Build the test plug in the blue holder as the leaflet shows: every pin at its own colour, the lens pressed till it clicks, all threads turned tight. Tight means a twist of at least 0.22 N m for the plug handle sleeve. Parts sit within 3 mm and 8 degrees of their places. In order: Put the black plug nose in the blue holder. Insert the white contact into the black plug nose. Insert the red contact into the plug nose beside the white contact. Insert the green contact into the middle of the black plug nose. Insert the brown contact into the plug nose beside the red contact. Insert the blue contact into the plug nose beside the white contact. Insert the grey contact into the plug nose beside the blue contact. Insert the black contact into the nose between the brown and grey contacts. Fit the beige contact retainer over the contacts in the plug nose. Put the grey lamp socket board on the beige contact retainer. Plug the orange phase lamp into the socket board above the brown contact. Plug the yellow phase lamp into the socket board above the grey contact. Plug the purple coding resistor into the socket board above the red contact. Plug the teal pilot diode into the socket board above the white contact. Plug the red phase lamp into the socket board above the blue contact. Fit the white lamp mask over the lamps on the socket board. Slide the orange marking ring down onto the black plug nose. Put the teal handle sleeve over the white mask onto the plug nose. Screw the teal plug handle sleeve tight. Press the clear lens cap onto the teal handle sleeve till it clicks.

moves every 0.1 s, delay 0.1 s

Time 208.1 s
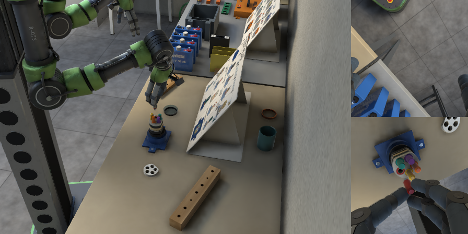C539 R486696509475596488454477414000t500490645i512511647m488503644e412654470 L450689636500600500442500582126t500575645i512426647m488426647e393653572

R501507501
R501510501498500500500
R501511501
R501512501
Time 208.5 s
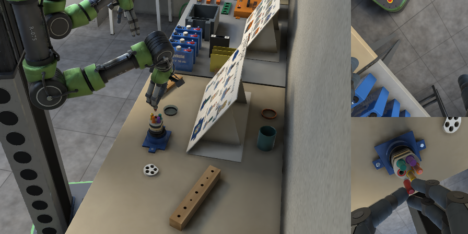C539 R486698509475596487454476414000t500490645i512511647m488503644e413655471 L450689636500600500442500582126t500575645i512426647m488426647e393653572

R500513501
R499513500
R499513499
R499511499
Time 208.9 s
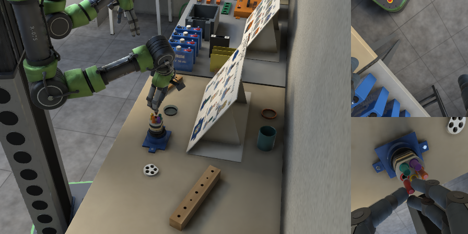C539 R487702509475596486454475415000t500490645i512511647m488503644e413655471 L450689636500600500442500582126t500575645i512426647m488426647e393653572

R499509500
R499506500
hold
hold
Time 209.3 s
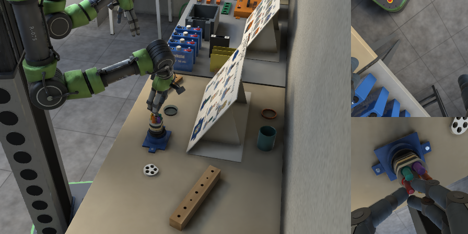C539 R487706509475596486454475415000t500490645i512511647m488503644e413655470 L450689636500600500442500582126t500575645i512426647m488426647e393653572

hold
hold
Rt500502499i500495498
Rt500500501i500499500
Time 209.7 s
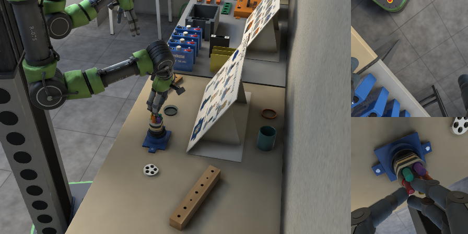C539 R487706509475596486454475415000t500490645i512511647m488503644e413655470 L450689636500600500442500582126t500575645i512426647m488426647e393653572

Rt500499500i500502500m500502500
Rt500498500i500503500m500503500
Rt500497499i500503499m500504500
hold
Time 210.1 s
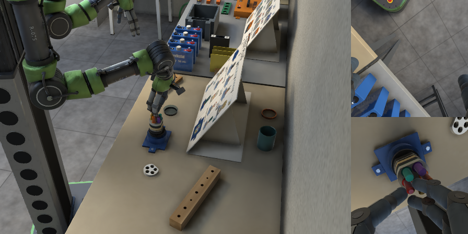C539 R487706509475596486454475415003t500489645i512513648m488505644e413655470 L450689636500600500442500582126t500575645i512426647m488426647e393653572

Ri500501500m500504501
Rt500499500m500505501
R499495499i500499500m500505502
R499488499
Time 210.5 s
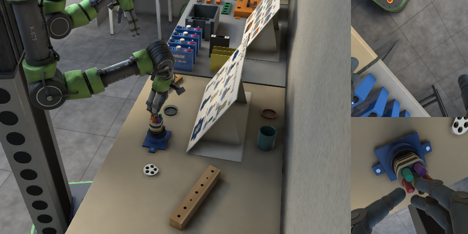C539 R487706509475596486454475415008t500486645i512515647m488509645e413655470 L450689636500600500442500582126t500575645i512426647m488426647e393653572

R499485500
R499488500m500502501
hold
Rm500501500
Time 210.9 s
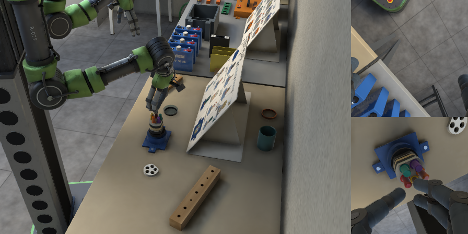C539 R487703509475596486454475415010t500486645i512514647m488512646e413655470 L450689636500600500442500582126t500575645i512426647m488426647e393653572

hold
hold
R508496491502497499500t500491501i500508500m500509500
R518492482504494497500t500482501i500517500m500517500
R525492469506490495500t500476500i500523500m500524500
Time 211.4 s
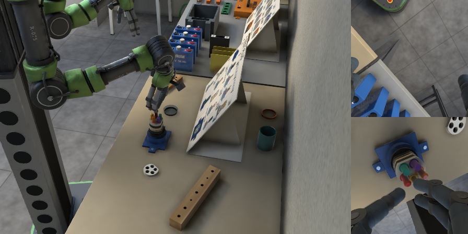C539 R487702509475596486455476414013t500484645i512515647m488514646e413655471 L450689636500600500442500582126t500575645i512426647m488426647e393653572

R525495460507488494500m500518500
R518503453507486494500
R509511449507485494500
R499519449507484494500t500499500
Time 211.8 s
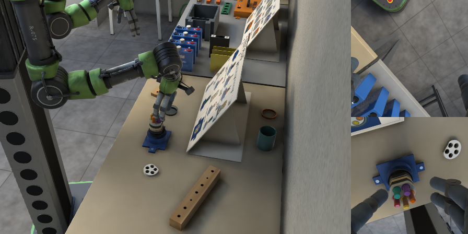C539 R495700498482598490464484408057t500462645i512536647m488536647e415655472 L450689636500600500442500582126t500575645i512426647m488426647e393653572

R490525452506483494500
R484529456505483493500
R479532459504483494500
R476534461504483494500
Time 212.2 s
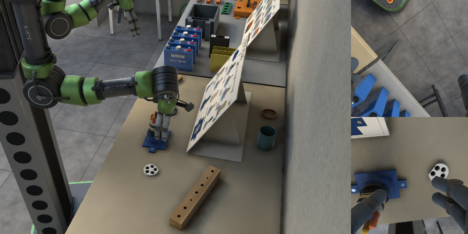C539 R494708482490599495481494402060t500461645i512537647m488537647e410654472 L450689636500600500442500582126t500575645i512426647m488426647e393653572

R475535464503483494500
R476533468503484494500
R479528474502486495500
R485519483
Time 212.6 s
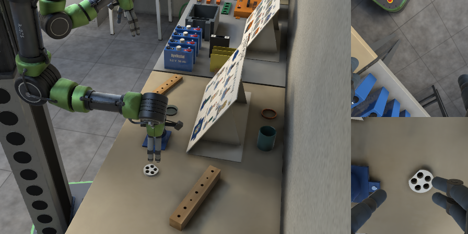C539 R487719470497600499499499400060t500461645i512537647m488538647e405654475 L450689636500600500442500582126t500575645i512426647m488426647e393653572

R492510491501495498500
hold
R499500499500499500500
hold
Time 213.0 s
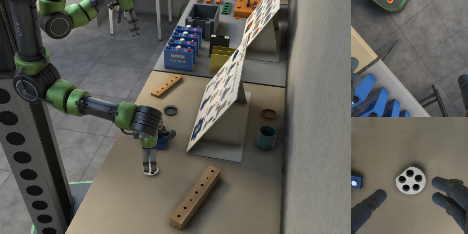C539 R483724466500600500507500400060t500461645i512537647m488538647e404654476 L450689636500600500442500582126t500575645i512426647m488426647e393653572

hold
R500505499
R500511499
R500516499
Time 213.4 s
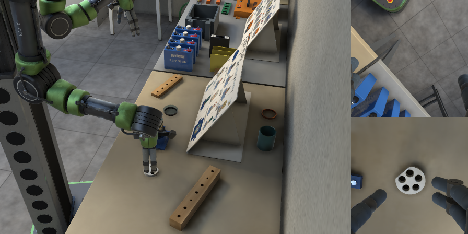C539 R483724466500600500508500400060t500461645i512537647m488538647e404654476 L450689636500600500442500582126t500575645i512426647m488426647e393653572

R500518499
R500519499
R499517500
R498512500
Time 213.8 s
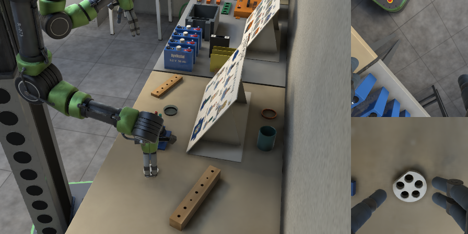C539 R484730465500600500508500400060t500461645i512537647m488538647e406654476 L450689636500600500442500582126t500575645i512426647m488426647e393653572

hold
R499502500
hold
Ri500501500
hold
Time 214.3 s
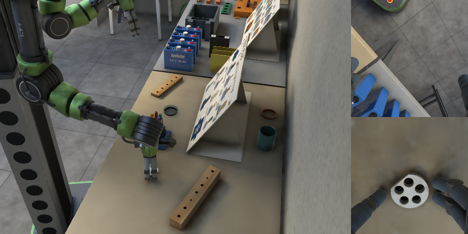C539 R483733466500600500508500400060t500461645i512538647m488538647e406654476 L450689636500600500442500582126t500575645i512426647m488426647e393653572

hold
Rt500504500i500496500m500496500
Rt500512500i500488500m500489500
Rt500501500i500499500m500499500
Rt500505499i500495499m500496499
Rt500508499i500493499m500494499
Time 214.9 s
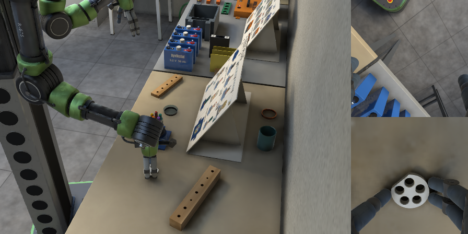C539 R483733465500600500508500400047t500467645i512532647m488532647e406654476 L450689636500600500442500582126t500575645i512426647m488426647e393653572

Rt500511498i500491499m500491499
hold
Ri500492499m500493499
R499499500m500493499
R499494500
R499486500
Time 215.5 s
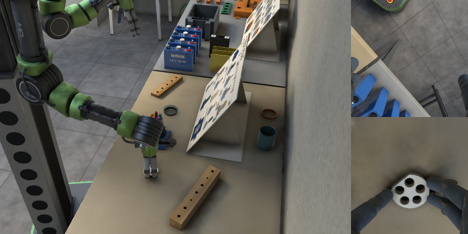C539 R483733465500600500508500400044t500469645i512530647m488530646e406654476 L450689636500600500442500582126t500575645i512426647m488426647e393653572

R500477502500502500500
R501470507500506500500
R504460516500514500500
R507452526500522500500
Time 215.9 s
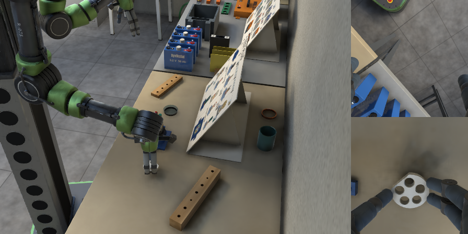C539 R484727466500600500505500400043t500469645i512530647m488530646e405654476 L450689636500600500442500582126t500575645i512426647m488426647e393653572

R510447535500530500500
R510446541501534500500
R509448547501537500500
R507454551501538500500
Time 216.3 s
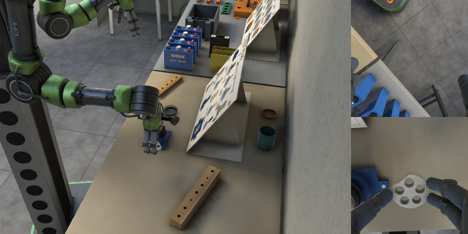C539 R487711476499600499477499403043t500469645i512530647m488530646e398653476 L450689636500600500442500582126t500575645i512426647m488426647e393653572

R503466557501538500500
R498478560501536499500
R495489555501530499500
R494496545502522499500
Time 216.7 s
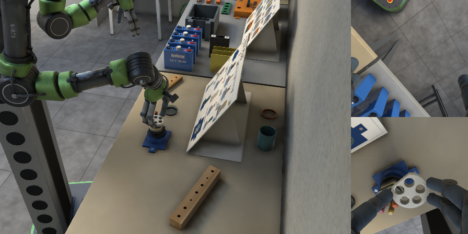C539 R489699493499600498439498421043t500469645i512530647m488530646e394652469 L450689636500600500442500582126t500575645i512426647m488426647e393653572

R496499528502513499500
R497500514501507499500
hold
hold
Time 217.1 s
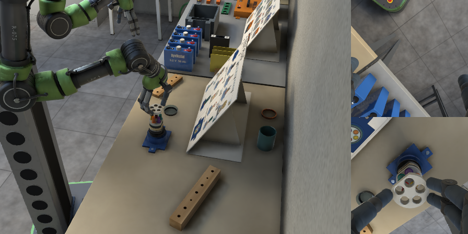C539 R487698504500600500425499434043t500469645i512530647m488530646e394651464 L450689636500600500442500582126t500575645i512426647m488426647e393653572

R499499500501500500500
hold
hold
R500500500
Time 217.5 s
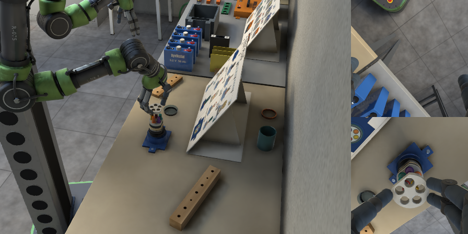C539 R487698505500600500425500434043t500469645i512530647m488530646e394651464 L450689636500600500442500582126t500575645i512426647m488426647e393653572

R499502500
R499505500500501500500
R498507499501501500500
R498509499
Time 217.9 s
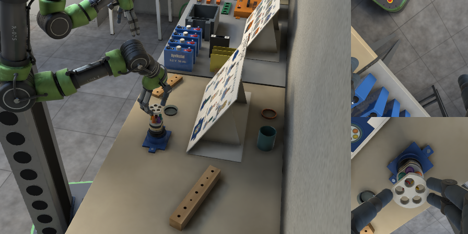C539 R487699505500600500424500435043t500469645i512530647m488530646e394651464 L450689636500600500442500582126t500575645i512426647m488426647e393653572

R499511499
R499514500
R499517500
R499518500
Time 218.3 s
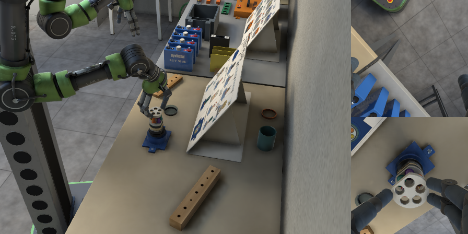C539 R487703505499600501424500435043t500469645i512530647m488530646e393651464 L450689636500600500442500582126t500575645i512426647m488426647e393653572

R499518499
R499515499
R499511500
R499506500
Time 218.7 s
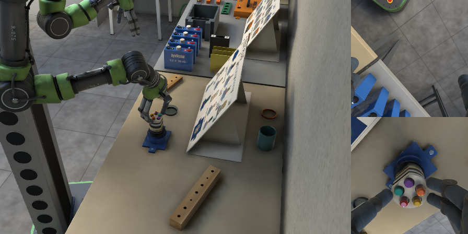C539 R487708505499600501424500435043t500469645i512530647m488530646e393651463 L450689636500600500442500582126t500575645i512426647m488426647e393653572

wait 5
R499501500
hold
hold
Rt500506499i500495499m500495499
Rt500502500i500498500m500498500
Rt500499500i500501500m500501500
Rt500498500i500502500m500502500
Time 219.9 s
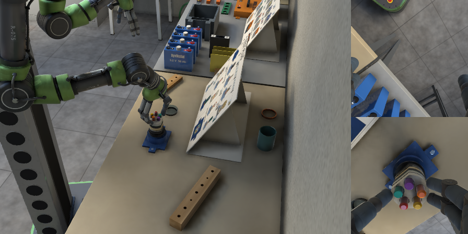C539 R487709505500600501424500435045t500468645i512530647m488530647e393651463 L450689636500600500442500582126t500575645i512426647m488426647e393653572

Rt500497500i500504500m500504500
Rt500496500i500504500m500505500
Rt500490500i500510500m500510500
hold
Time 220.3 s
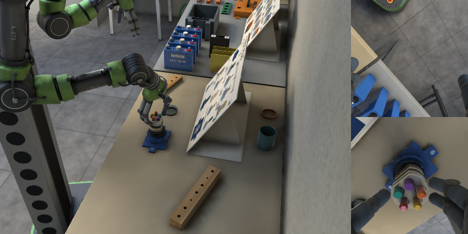C539 R487710505500600501424500435052t500465645i512534647m488534647e393651463 L450689636500600500442500582126t500575645i512426647m488426647e393653572

hold
hold
R500498500
R500491500
R500482500
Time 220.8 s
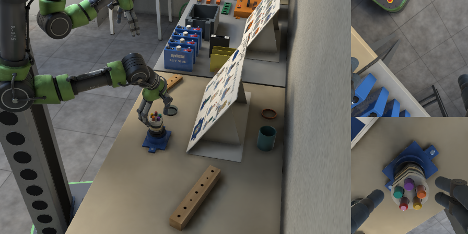C539 R487710505500600501424500435067t500457645i512542647m488541647e393651463 L450689636500600500442500582126t500575645i512426647m488426647e393653572

R499474500
R499469500
R499468500
R499470499
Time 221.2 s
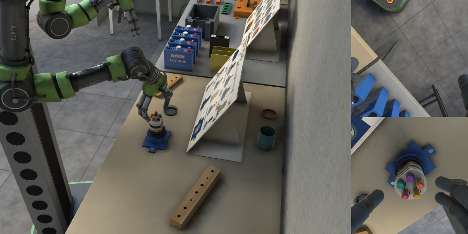C539 R487703505500600501424500435068t500457645i512542647m488542647e393651463 L450689636500600500442500582126t500575645i512426647m488426647e393653572

R499479499
hold
hold
R500498500
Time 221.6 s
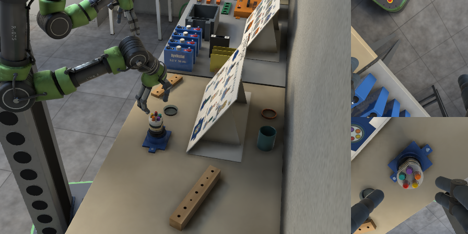C539 R487695505500600501424500435068t500457645i512542647m488542647e393651464 L450689636500600500442500582126t500575645i512426647m488426647e393653572

hold
hold
B502500503
B507498514
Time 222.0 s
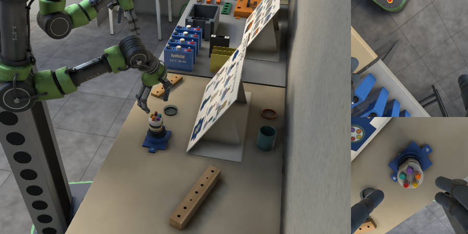C539 R487695505500600501424500435068t500457645i512542647m488542647e394651464 L450689636500600500442500581126t500575645i512426647m488426647e393653572

B514496528
B521495542
B527494553
B532492562
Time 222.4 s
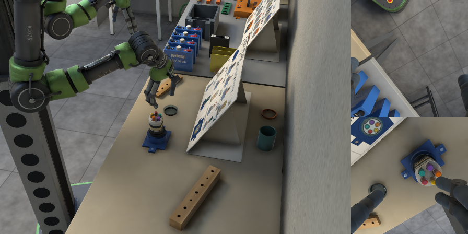C539 R495694513500600501431501428068t500457645i512542647m488542647e404651463 L445688640500600500434500575126t500575645i512426647m488426647e395653571

B535492569
B537492572
B536492571
B534493568
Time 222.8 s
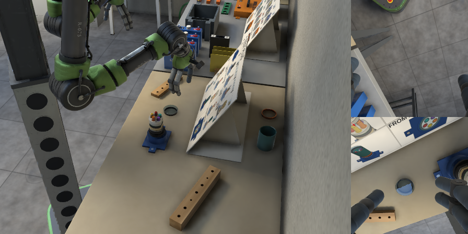C539 R512695534499600501448500415068t500457645i512542647m488542647e432651466 L437689647500600500420500560126t500575645i512426647m488426647e401653569

B531494562
B526494552
B520495540
B513496527
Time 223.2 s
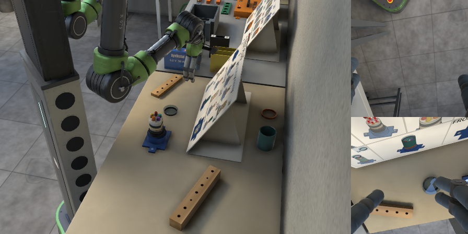C539 R522695554499600501463500407068t500457645i512542647m488542647e456651473 L428689653500600500411500545126t500575645i512426647m488426647e406653569

B506498513
hold
hold
hold
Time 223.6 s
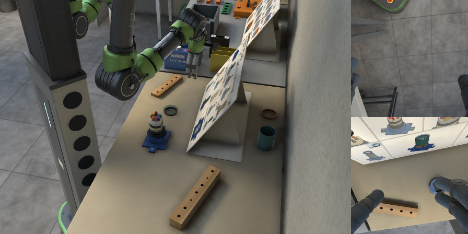C539 R523695558499600501467500406068t500457645i512542647m488542647e462651475 L425689653500600500409500542126t500575645i512426647m488426647e408653568

hold
hold
hold
hold
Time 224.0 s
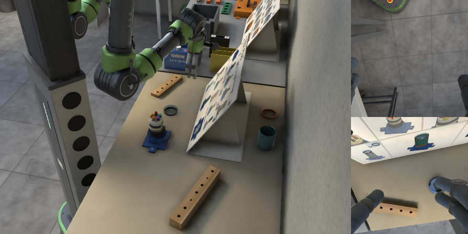C539 R523695558499600501467500406068t500457645i512542647m488542647e462651475 L425689653500600500409500542126t500575645i512426647m488426647e408653569

hold
hold
R506494508499496500500
R514488518498490499500
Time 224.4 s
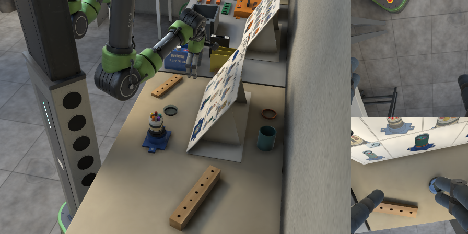C539 R523695558499600501467500406068t500457645i512542647m488542647e462651476 L425689653500600500409500542126t500575645i512426647m488426647e408653569

R525479531496484499500
R533473541495478499500
R539468548494475499500
R542467551494472500500
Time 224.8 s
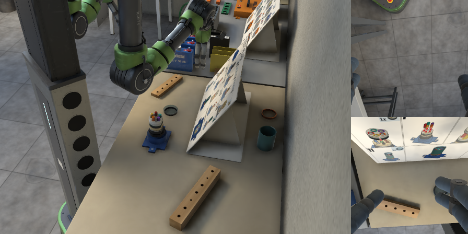C539 R531688568500600496484496401068t500457645i512542647m488542647e472654487 L425689653500600500409500542126t500575645i512426647m488426647e408653569

R545467551493471500500
R547469550493469501500
R550473549493467502500
R553478546493465503500
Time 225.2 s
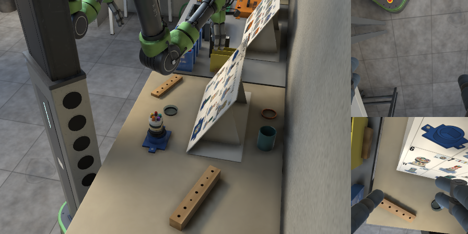C539 R546679584502599488517488402068t500457645i512542647m488542647e492652510 L425689653500600500409500542126t500575645i512426647m488426647e408653569

R558485542492463503500
R561491536493461504500
R562497527494459504500
R561503518495458503500
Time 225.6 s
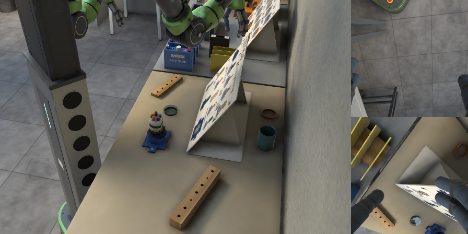C539 R565674598505598481556481419068t500457645i512542647m488542647e512640531 L425689653500600500409500542126t500575645i512426647m488426647e408653569

R558509506497457502500
R554514497498457501500
R549518487498457500500
R543522481498457500500
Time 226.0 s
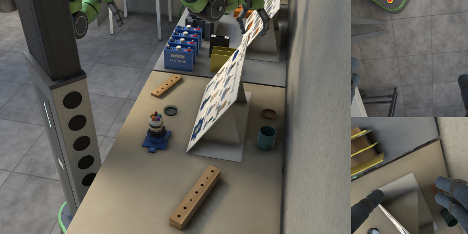C539 R585678600512597480587480455068t500457645i512542647m488542647e529623543 L425689653500600500409500542126t500575645i512426647m488426647e408653568

R536525475498456500500
R530527471497456500500
R522528468496458501500
R515527466496461502500
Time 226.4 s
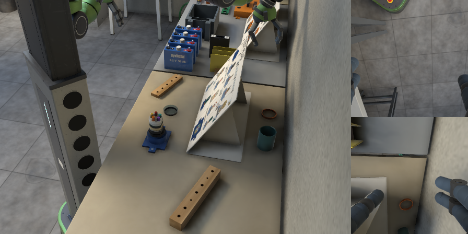C539 R597686593520597485598480501068t500457645i512542647m488542647e538612546 L425689653500600500409500542126t500575645i512426647m488426647e408653568

R509526466495464503500
R505526465495466504500
R503526464495467504500
R501527462496467505500
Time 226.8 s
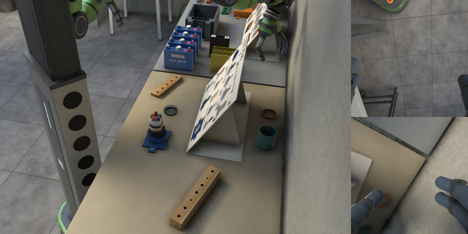C539 R601695582522597489590484541068t500457645i512542647m488542647e540611544 L425689653500600500409500542126t500575645i512426647m488426647e408653568

R500527459496468506500
R499528457496468508500
R499528454497468508500
R498529453497468509500
